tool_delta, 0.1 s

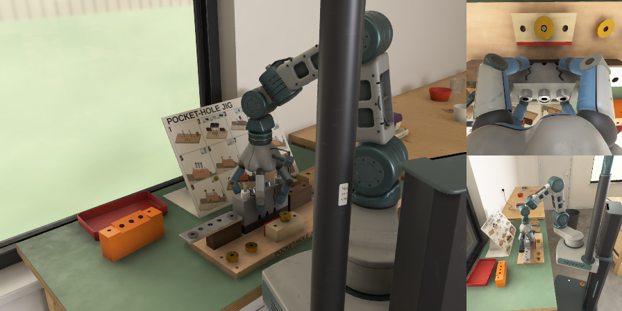R 52 543 1039, 0 100 1, -100 -1 8, 80, tips 0 -50 157, 49 0 157, 0 49 157, -49 0 157. Base. Camera 609, -1 37 93, 100 4 0

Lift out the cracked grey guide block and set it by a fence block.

R500500500500500500491t500504500i495500500m500495500r505500500
